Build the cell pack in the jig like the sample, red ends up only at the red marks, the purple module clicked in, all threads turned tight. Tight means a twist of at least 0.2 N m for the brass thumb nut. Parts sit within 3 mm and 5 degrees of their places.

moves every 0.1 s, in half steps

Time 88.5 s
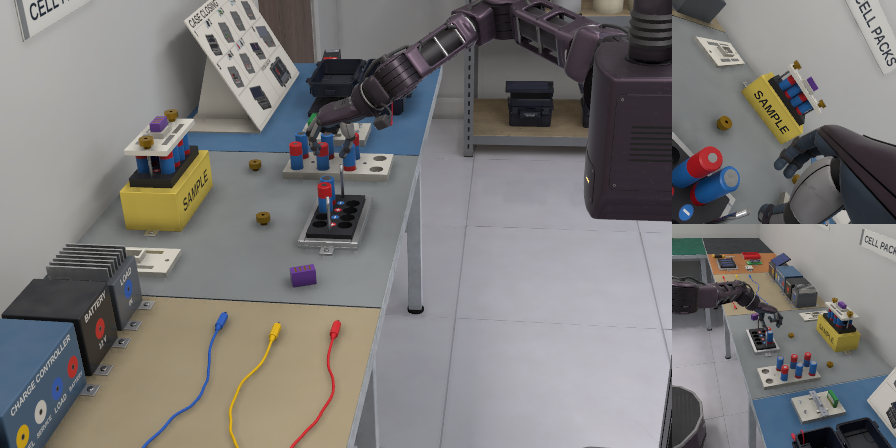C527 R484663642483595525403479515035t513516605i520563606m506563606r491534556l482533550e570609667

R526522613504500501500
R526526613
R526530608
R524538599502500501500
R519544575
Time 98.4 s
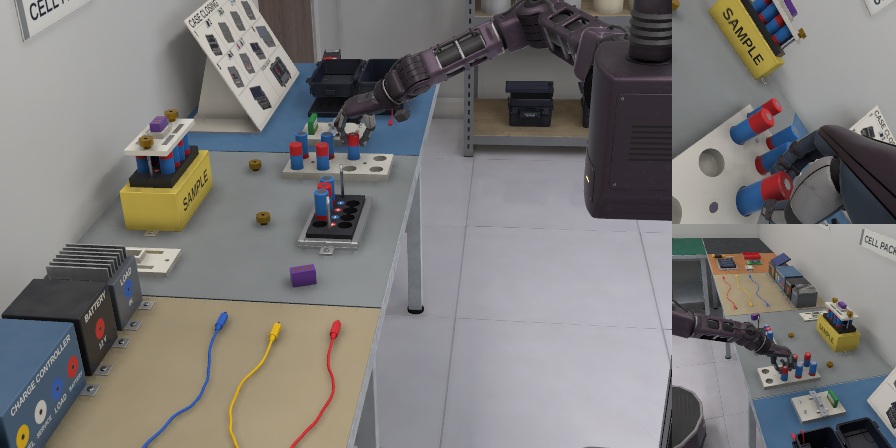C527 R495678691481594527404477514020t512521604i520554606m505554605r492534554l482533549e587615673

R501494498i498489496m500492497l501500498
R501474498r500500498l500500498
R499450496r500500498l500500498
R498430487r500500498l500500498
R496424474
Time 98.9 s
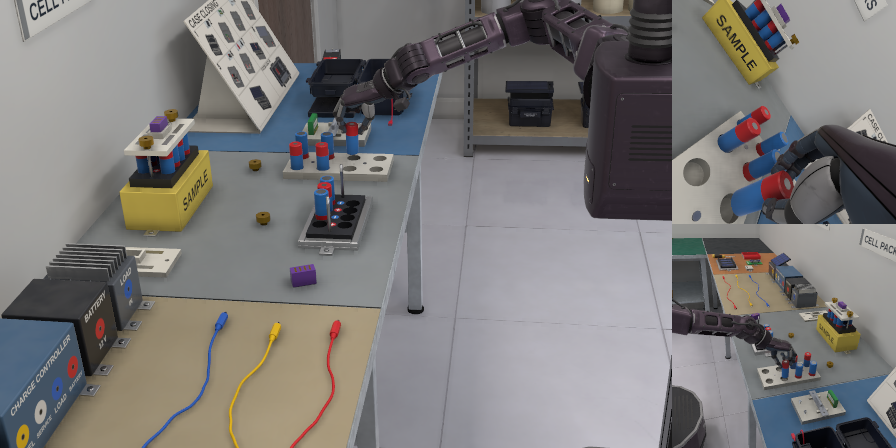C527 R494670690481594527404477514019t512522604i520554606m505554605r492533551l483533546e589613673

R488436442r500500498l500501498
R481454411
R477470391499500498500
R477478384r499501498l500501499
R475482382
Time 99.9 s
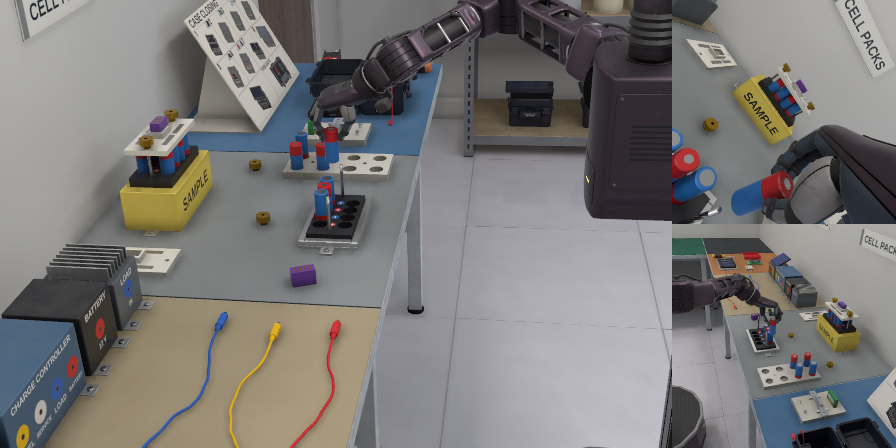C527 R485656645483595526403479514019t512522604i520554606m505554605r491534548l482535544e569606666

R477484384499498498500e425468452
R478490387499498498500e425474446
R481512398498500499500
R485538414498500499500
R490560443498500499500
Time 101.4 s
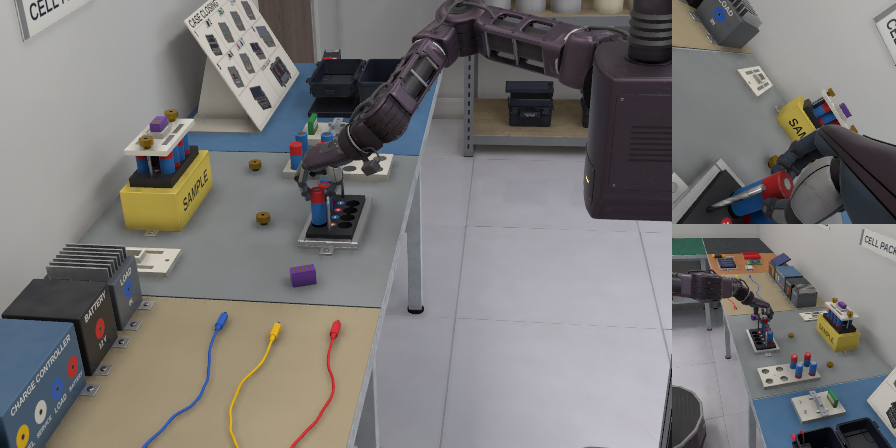C527 R479672614484596524403481514019t512522604i520554606m505554605r491535547l482535543e547610651

R504518501
R501522498
R501522498
R501514498
hold
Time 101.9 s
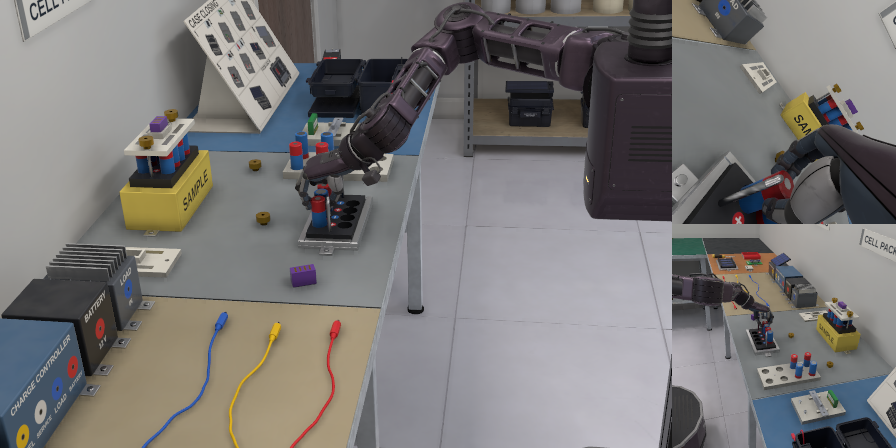C527 R479676614484596524403481514019t512522604i520554606m505554605r491535547l482535543e546613651

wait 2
Rt501514496i499491497m500495498r500501500
Rt500505499i500497499m500498499
Rt500499500i500501500m500501500r500499500
Rt500497500i499503500m500503500r500499500
Rt500495500i499505500m500505500
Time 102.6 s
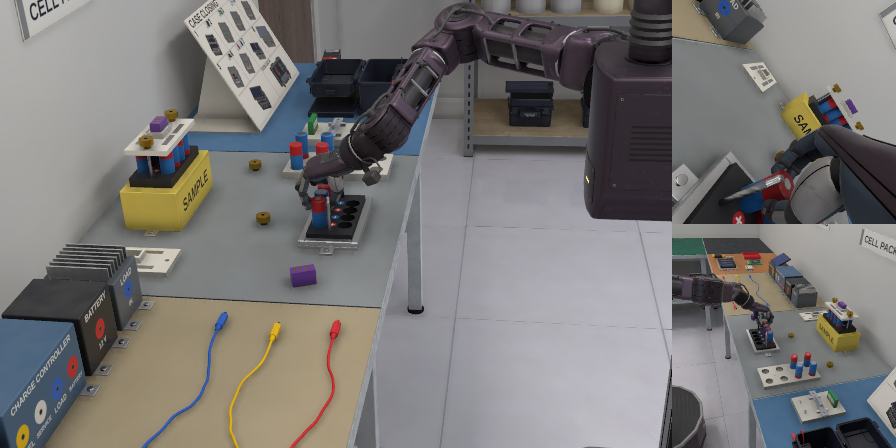C527 R479677614484596524403481514023t512520604i520555606m505556605r492535547l482535543e546613651

Rt500493500i499509500m500508500r500500503l500499503
Rt500496500i500507500r500499503
Rt501499500i500504500m500504500r500499506l501498505
R502494499m500501500l500499502
R502474501l501498503
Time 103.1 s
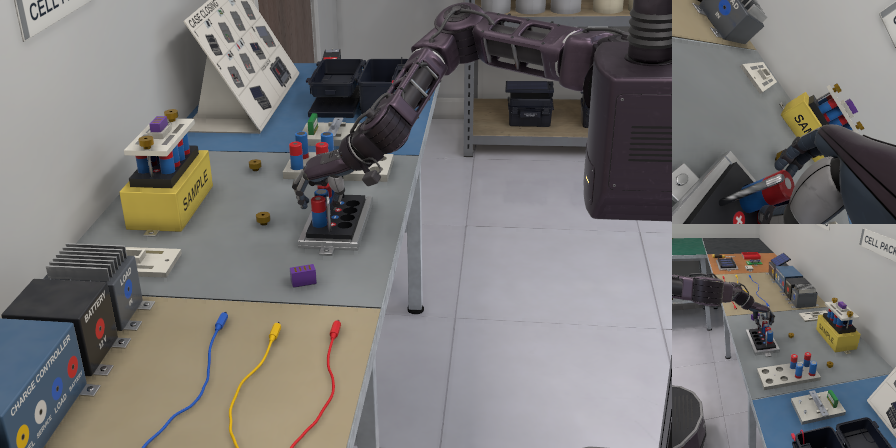C527 R479677614485596524403481514035t513515604i520563606m505563605r492533552l482533547e546613651

R502450507r500500502l500499502
R501438530501500502500r500500502e528462523
R503440557l500500501
R505460587501500502500l500500501
R506484604
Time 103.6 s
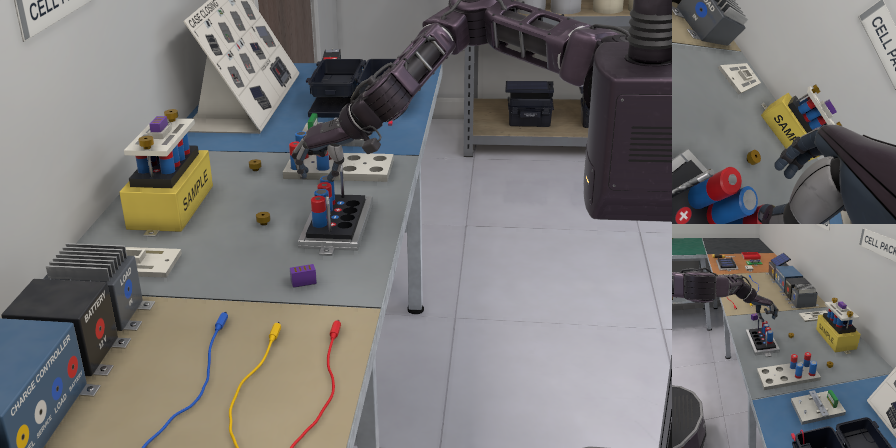C527 R479665624483595525403479514035t513516604i520563606m505563605r492533555l482532549e554607657

R505496612501500502500e564506545
R505500612e560502537
R503500612503500503500
R505502612
R505502612
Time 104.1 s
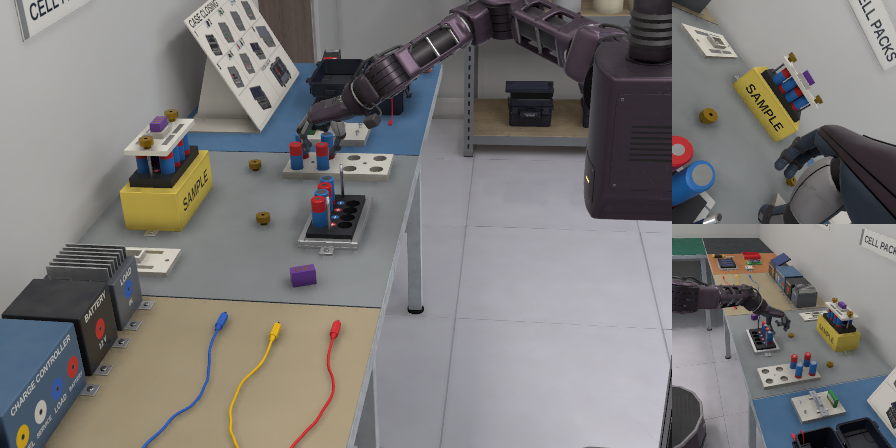C527 R480665652482595526403478514035t513516604i520563606m505563605r492533555l482532550e569609666

R505502612
R505500612503502503500e529504513
R505500612e520500508
R504504610
R504510604501500502500
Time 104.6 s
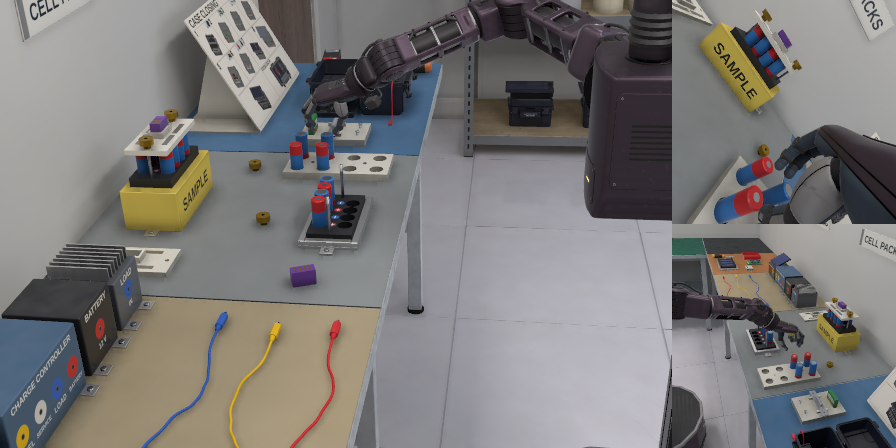C527 R481666680481594527404476514035t513516604i520563606m505563605r492533555l482532550e576610669

R503530585e496522501
R503552559e490530497
R501560530502500501500
R501550511
R502528501
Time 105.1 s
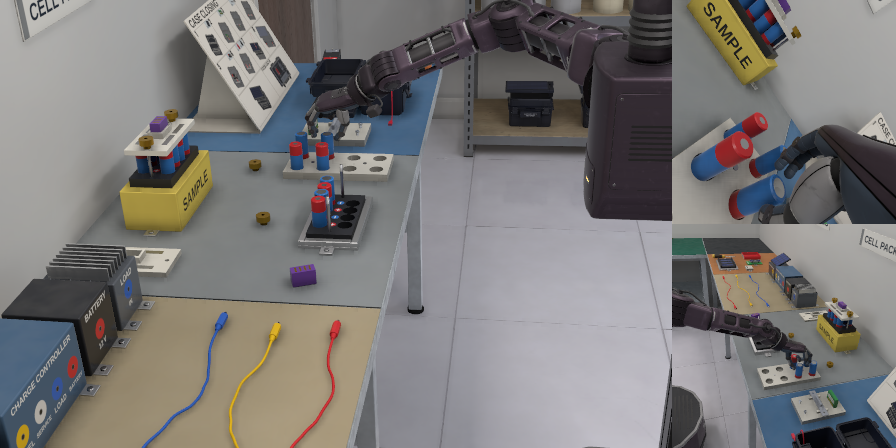C527 R481677694480594528404475514035t513516604i520563606m505563605r492533555l482532550e574616669

hold
R501500496
hold
hold
Rt500505500i500494500m500496500
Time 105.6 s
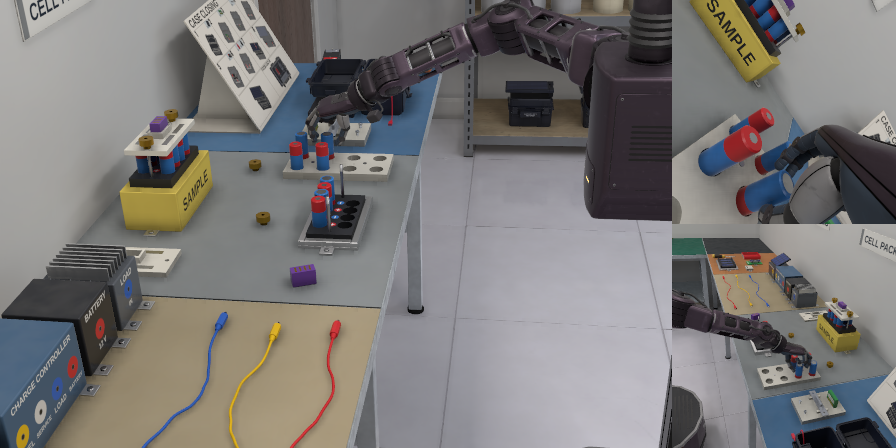C527 R481678694480594528404475514035t513516604i520563606m505563605r492533555l482532550e573616669

hold
Ri500494500m500496500
Rt500504500i500494500m500496500
Ri500494500m500496500
Rt500499500m500496500
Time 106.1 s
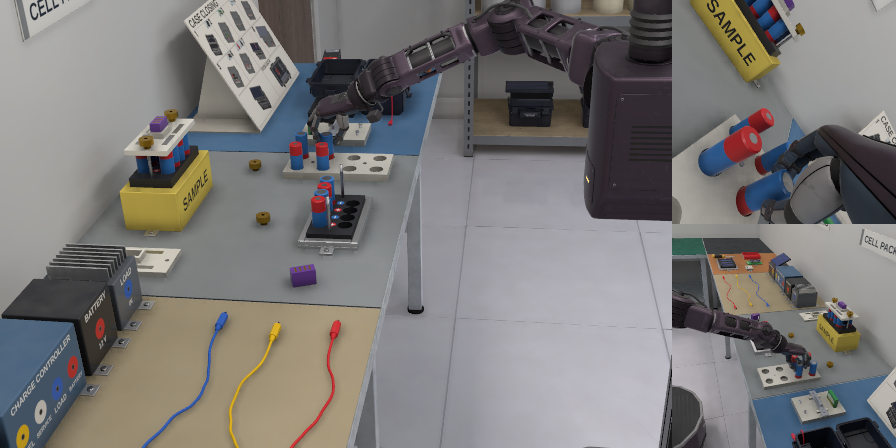C527 R481678694480594528404475514023t513520605i520555606m505556605r492533555l482532550e573616669

Ri500499499m500495500
hold
Rm500495500
Rt500502500i500499500m501500500
Rt500508499i499496500m500498499
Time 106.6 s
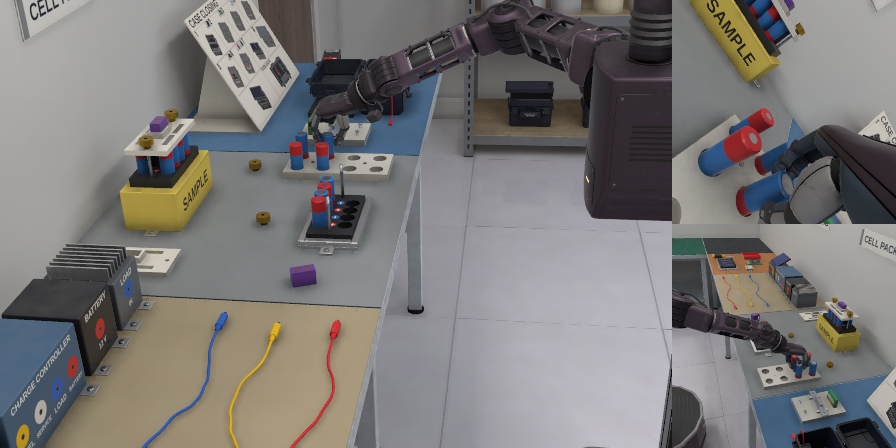C527 R481678694480594528404475514023t513518605i520554605m505553606r492533555l482532550e573616669

Rt500510498i499495499m500498498r500500498l501500498
R501486498t500510498m499496498
R502464499t501511498i499494498m500495498r500500497
R506440494t501512497i499493498l501500498
R512428489m500495498r500500498
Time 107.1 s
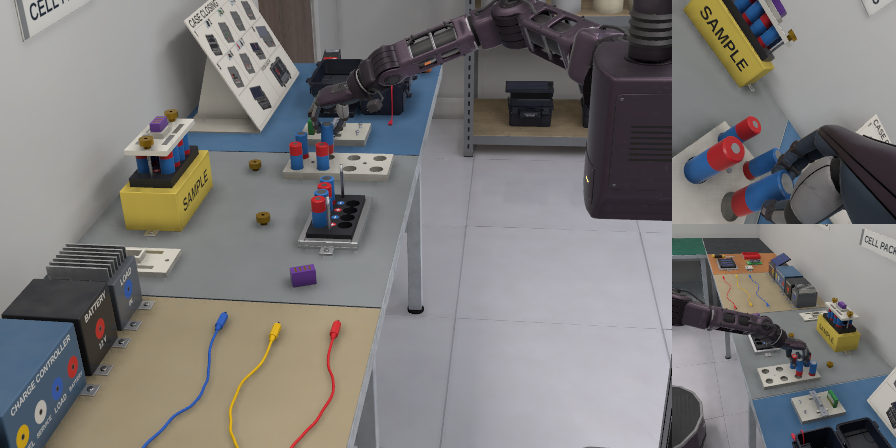C527 R482671693480594528404475514020t512520604i520554605m505552605r492533552l483532547e575614669

R529434473t502514497i499493498m500494498r500500498l501500498
R556454454498500499500t502516495i499492497m499493497r500500498l500500498
R576474437t502517495i499491497r500500498
R587486428499500498500t502519495i499489497m499492497r500500498l500500498
R583492419m500492497r500501498l500501499
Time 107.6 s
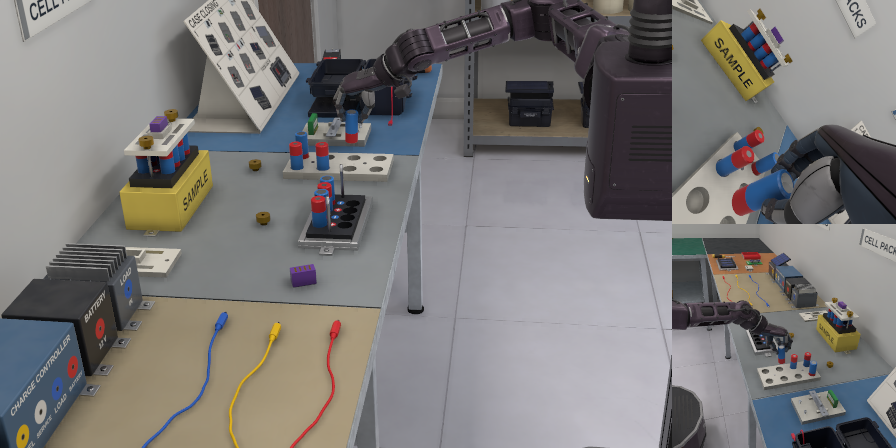C527 R497662681480594527404476514019t513521604i520553605m504552604r492533549l482533544e591613673

R575496412499500498500l500501499
R555498402497500497500
R530498394
R501498387r499501499l500501499e459484496
R474496387499500498500e421470491
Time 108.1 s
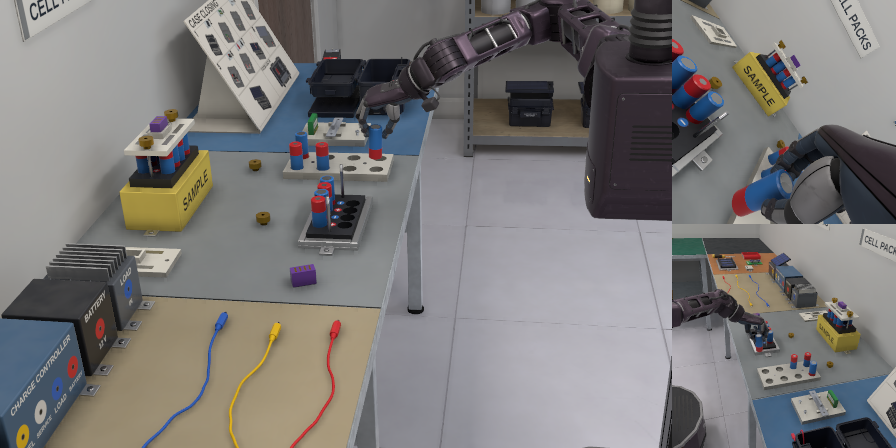C527 R505662657482595526404477514019t513521605i520553606m505551605r492534548l482534543e596614674

R458496391497500497500
R451496395
R453508406497498497500
R461528421r500501499l500501500
R474546448
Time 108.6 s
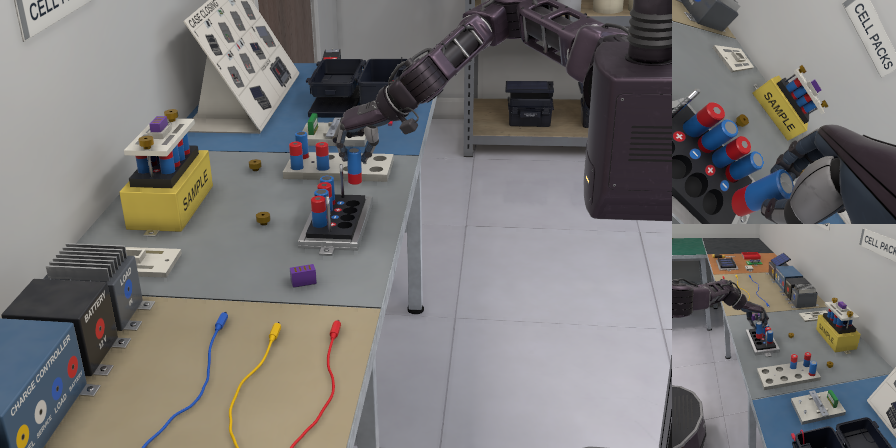C527 R495665635484596524403480514019t513521605i520553606m505551605r491535547l482535543e573609668

R489548474
R499536491
R502518499e498504499
hold
hold
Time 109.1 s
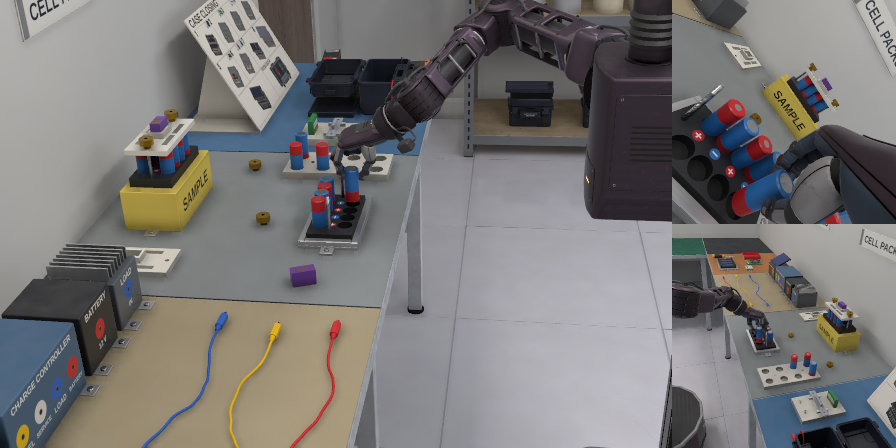C527 R494671633483596524403480514019t513521605i520553606m505551605r491536547l482535543e568611666

hold
R501502502496500499500
R501508504492500500500
R501514504492500500500
R500518500496500499500
R501522498
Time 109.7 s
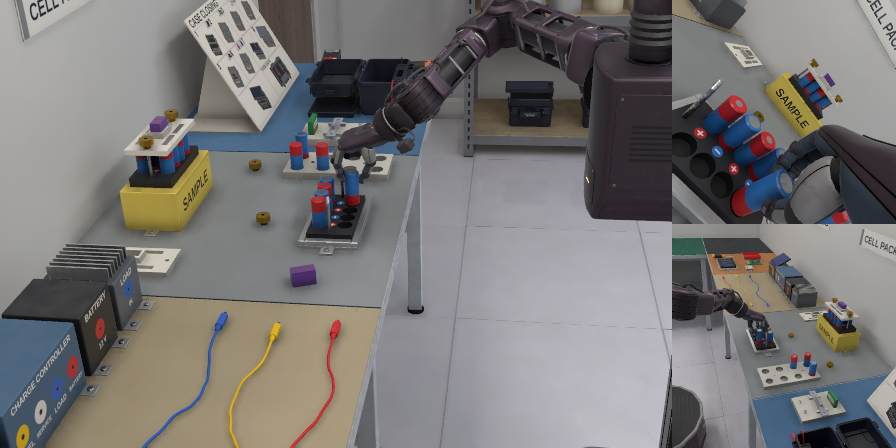C527 R494674634484597520403481515019t513521605i520553606m505551605r491536547l482535543e569613667

R501522496m500494498
R501514498
hold
hold
Rt501514496i498492497m500495498
Rt500505499i499497499m500498499
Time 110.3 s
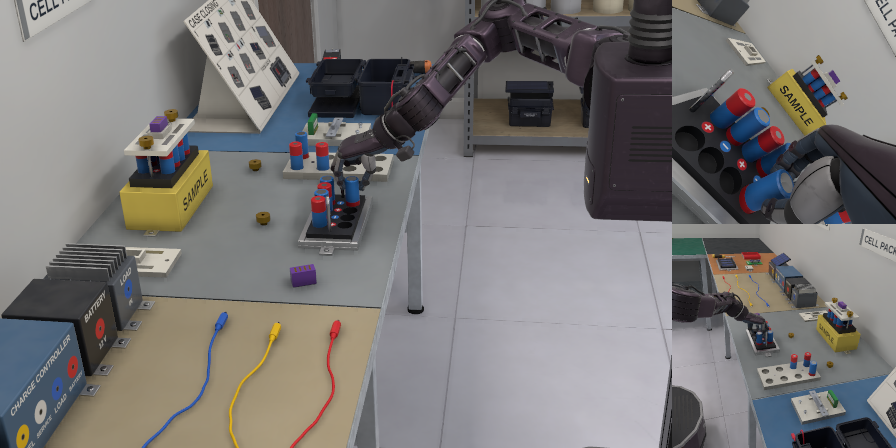C527 R494677634484597520403481515019t513521604i520553605m505552605r491536547l482535543e568614666

Rt500499500i500501500m500501500
Rt500497500i500503500m500503500
Rt500495500i500505500m500505500
Rt500493500i500510500m500511500r500500503l501498502
Rt500496500i500508500m500509500r500499503l500499502
Rt500499500i500504500m500506500r500498506l500499504
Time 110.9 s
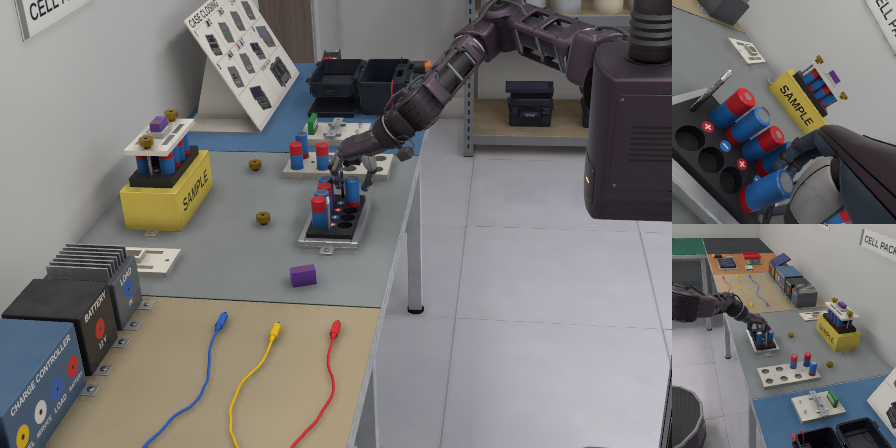C527 R494677634485597520403481515033t512514605i520561606m505560605r491535548l482534544e568614666

Rt500502500r500500504l500499502
Rr500500503l501498503
R501496498r500500502l501499503
R500474500r500500502l501500503
R498450506l500500502
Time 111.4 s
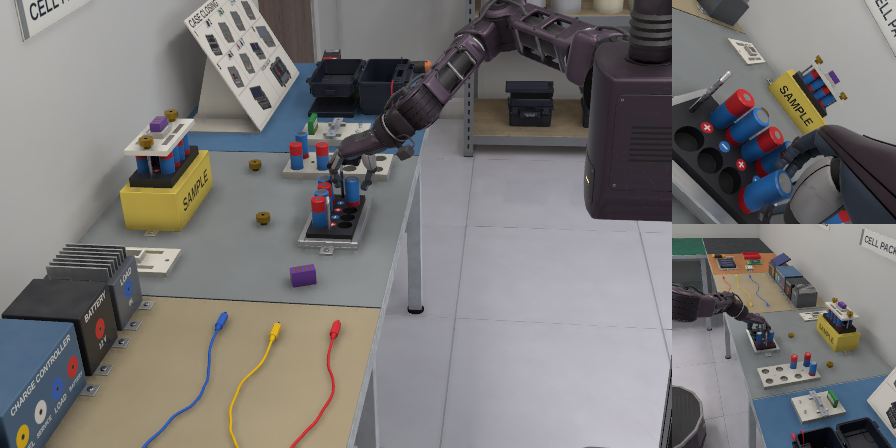C527 R494675634485597520403481515035t512516605i520563606m505563605r492534554l482533549e569614667

R491436531504500501500r500500501
R481440561e534476512
R473464588505502504500r500499501e534482512
R468486603505502504500
R465500608505500504500
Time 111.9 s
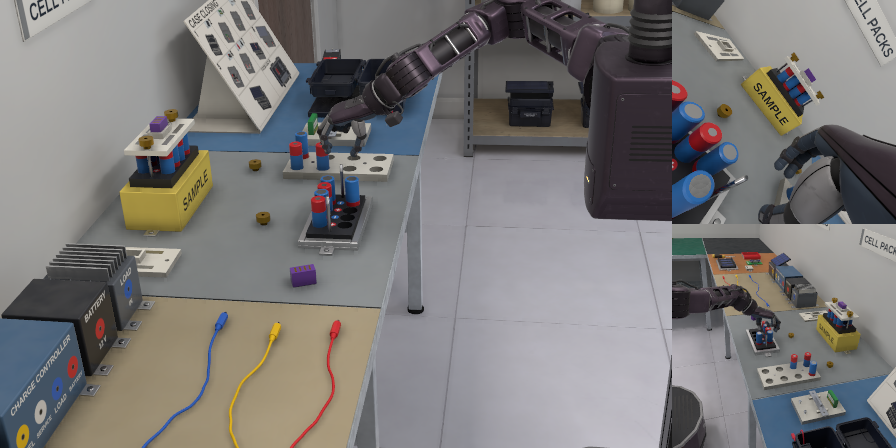C527 R489665650483596523403479515035t512516605i520563606m505563605r492534556l482532550e575609669

R464502610505500504500
R464504610507500504500
R467510607
R474532586506500502500
R482552559505500504500e475518492
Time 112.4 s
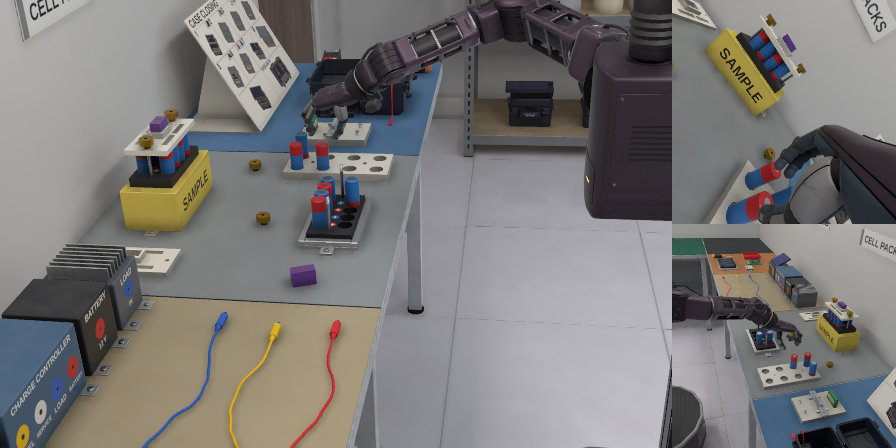C527 R480668676481595526404477514035t512516605i520563606m505563605r492534556l482532550e575611669

R491562531
R496550511
R500530500
hold
hold
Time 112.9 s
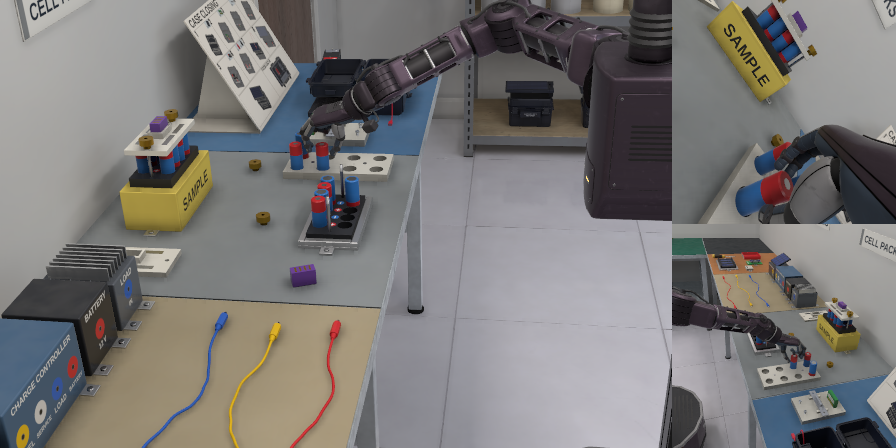C527 R479678680480594528404476514035t512516605i520563606m505563605r492534556l482532550e572615668

hold
Rt500505500i500494500m500495500
hold
Rt500505500i500494500
Rt500505500i500494500m500495500
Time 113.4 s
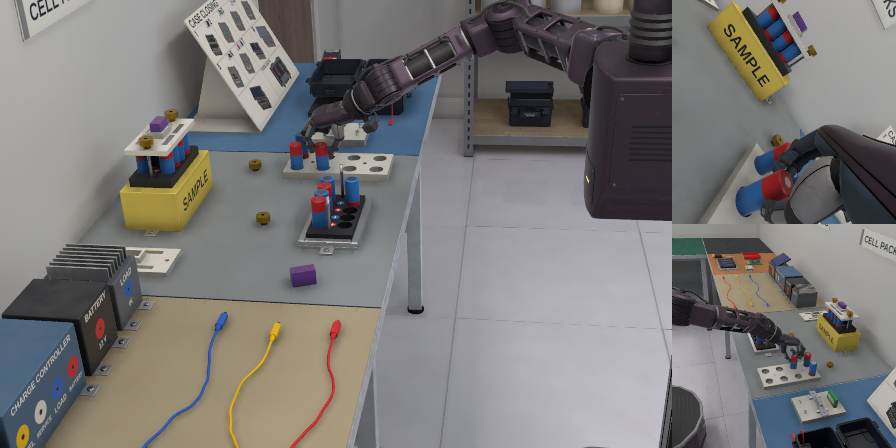C527 R479678680480594528404475514025t513520605i520557606m505558605r492534556l482532550e572615668

Rt500505500i500494500m500495500
Rt500499500i500498500
Rt500502499i499497499m500499500
Rt501510498i499495499m500498499r500500499
Rt502518496i499492498m500495498r500500497l501501498
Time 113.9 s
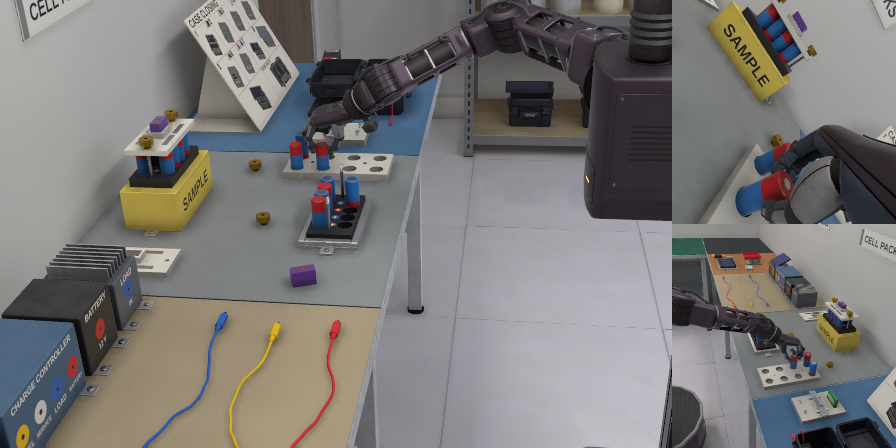C527 R479678680480594528404475514022t512521605i520555606m505555605r492534555l482532550e572615668

Rt502521494i499490497m500493497
R501486498i498489496
R501464498t502519494i498488496m499491497r500500498l500500498
R500440492r500500498
R499426483t503519494r500500498l500500498
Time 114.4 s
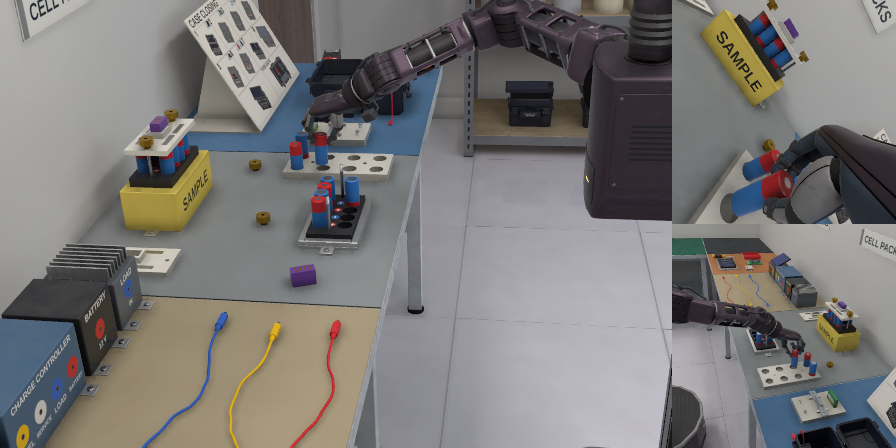C527 R479672680480594528404475514019t512522605i521554606m505554605r492534552l482533547e573613668

R494430458501500498500
R488448429499500498500r500500498l500501498
R484468401499500498500e473476486
R486480387499500498500
R498484384499500498500r500501498l500501498
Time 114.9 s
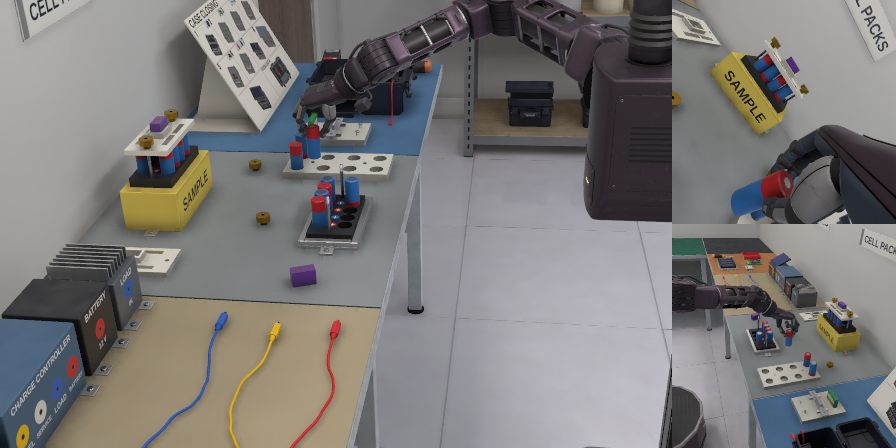C527 R476661660482595527404477514019t512522605i521554606m505554605r492534550l482534544e569607666

R512484385
R529484390499500498500
R545484394499500498500e490482493
R558490400497500497500r500501499
R563500409
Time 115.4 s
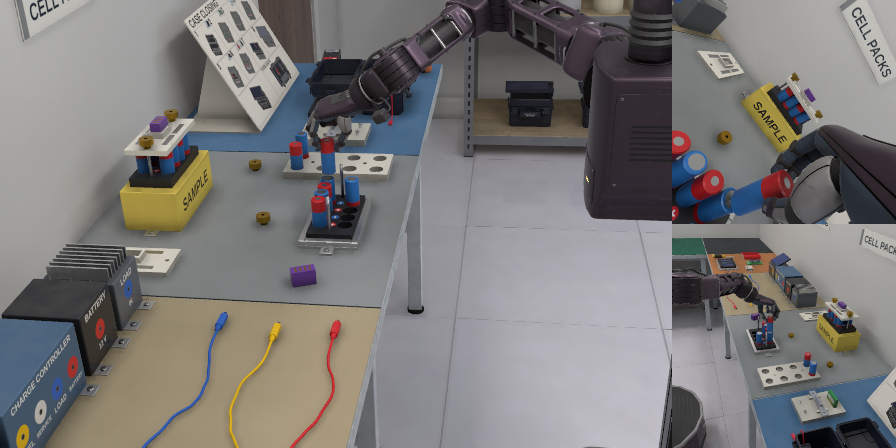C527 R485658634483595526403479514019t512522605i521554606m505554605r492535548l482535543e565604664

R556524427
R539550449499500498500
R521564471
R510560486499500498500e487528496
R504542495e492516498
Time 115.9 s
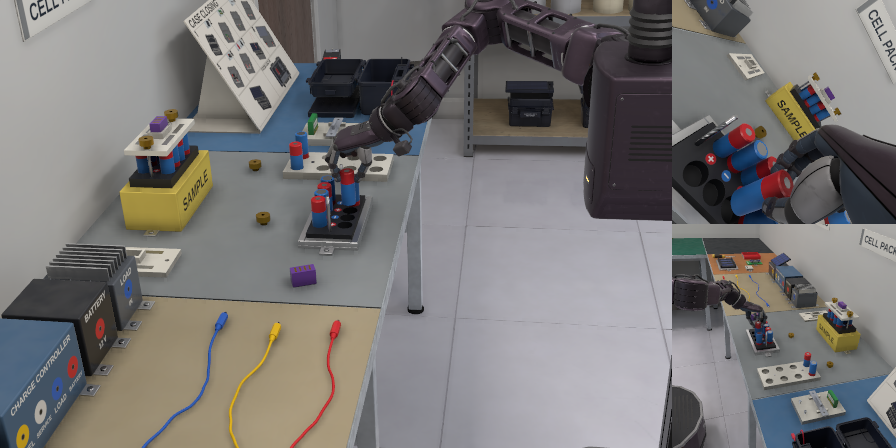C527 R492670625484596525403480515019t512522605i521554606m505554605r492535547l482535543e561609662

hold
hold
R501498498
hold
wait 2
R504502501501500502500
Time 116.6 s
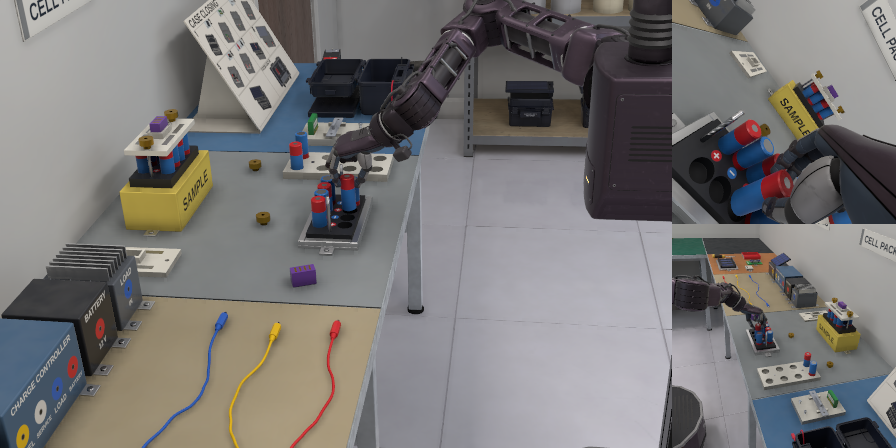C527 R492671625484596525403480515019t512522605i521554606m505554605r492535547l482535543e560610662

R507504504501500504500
R507506504501500504500
R504504501
R501508498
R501514498
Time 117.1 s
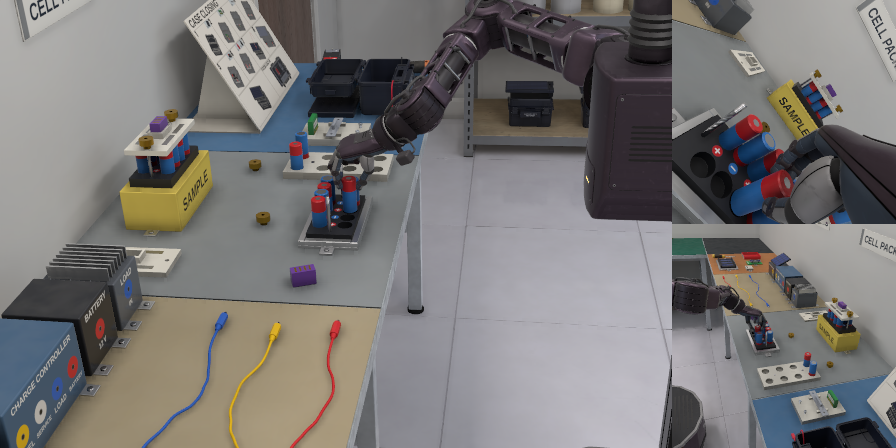C527 R493673626482595525403478515019t512522605i521554606m505554605r492535547l482535543e561611663

R501520498
R501520498
R501514498
hold
hold
Rt501515496i498490497m500494498r500501500
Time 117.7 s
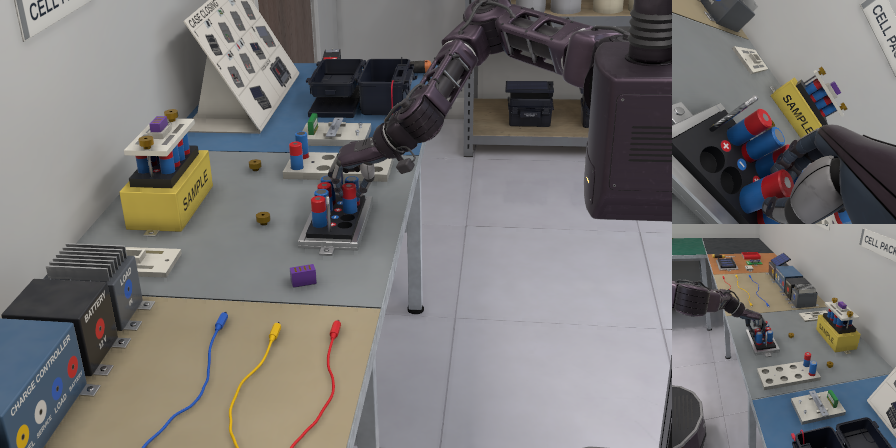C527 R493677626482595525404478515019t512522605i521554606m504554605r492536547l482535543e561613662

Rt500505499i499497499m500498499
Rt500499500i500501500m500501500r500499500
Rt500497500i500503500m500503500r500499500
Rt500495500i500505500m500505500
Rt501493500i500509500m500508500r500500503l500499503
Rt501495500i499507500r500499503
Rt500498500i499503500m501504500r500499506l501498505
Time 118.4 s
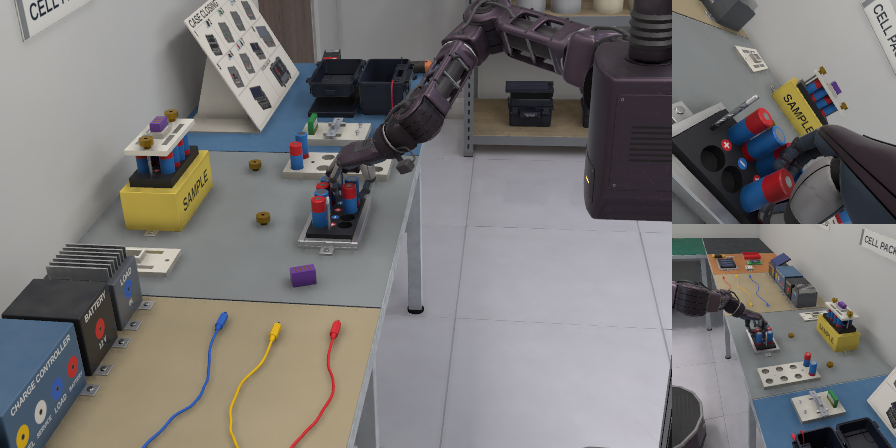C527 R493677626482595525403478515035t513515605i520563606m504562605r492535549l482534545e561614662

Rm501501500l500500503
Rt500501500
R501494498r500500502l500500501
R500474500r500500502l501499502
R498452508
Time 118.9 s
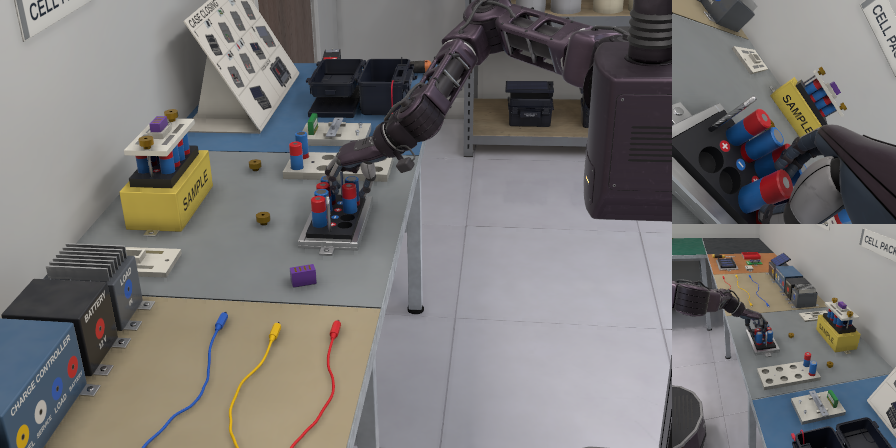C527 R493675626482595525403478515035t513516605i520563606m505563605r492534554l482533548e561613662

R491442531l500500501e528468513
R481446557501500502500l500500501e537470517
R470468583
R463490600
R461506607502500501500
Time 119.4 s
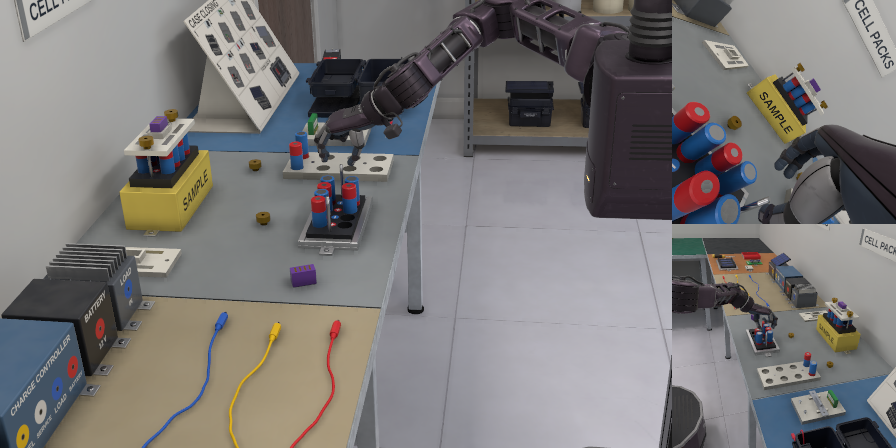C527 R487666641482595525404477515035t513516605i520563606m505563605r492534555l482533550e569608666

R461508607
R463508608503500503500
R463508606e502502501
R463508606e491498495
R462506605501500502500
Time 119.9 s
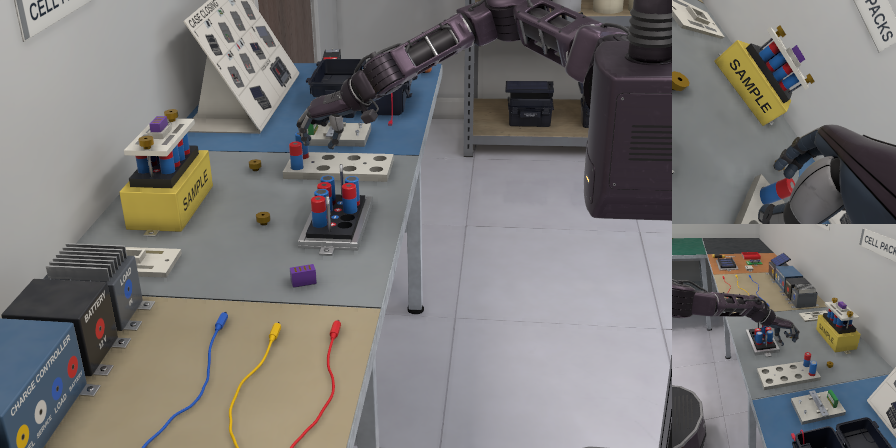C527 R478668668481595526404477514035t513516605i520563606m505563605r492534555l482533550e571609667

R462508605e474512488
R462510603503500503500e463526484
R464520598e455536478
R469530582
R480538550501500502500
